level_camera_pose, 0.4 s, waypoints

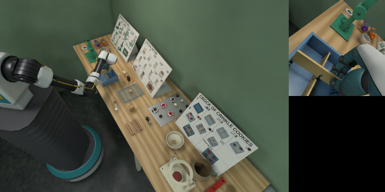R -324 984 1033, -4 100 6, -60 -8 80, 0, tips 14 40 124, 23 54 125, 5 54 125, -10 43 56, -22 42 51. Base. Camera 1072, 0 80 60, 100 0 0
R419746508496600506440492580000t500500500i500500500m500500500r500500500l500500500 B500500500

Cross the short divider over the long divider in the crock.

R419747508495600506440492580000t501517493i498491497m500491495
